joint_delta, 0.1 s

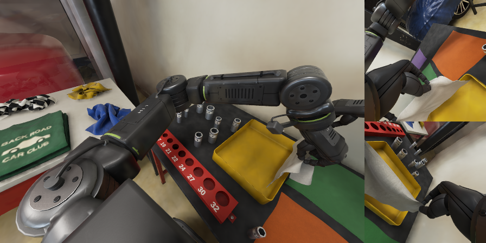R joints 107 41 -99 76 118 -59 -49, 627 -164 221, 25 -6 -97, 26 96 0, 0, tips 13 34 103, 14 46 105, 6 38 53, -9 36 47, -18 35 43. L joints 91 15 -73 100 95 -67 -25, 437 -114 220, 25 -6 -97, 25 97 0, 0, tips 11 -34 104, 14 -46 105, 6 -38 55, -8 -35 49, -18 -35 44. Torso joints 585. Base. Head 36 44. Camera 121 48 509, 58 43 -69, 59 -81 0

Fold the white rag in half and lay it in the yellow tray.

Rt501511496i502488495m500500501r500499500l500500500 Lt501495498i501504499m500500500r500500500l500500500 B500500500
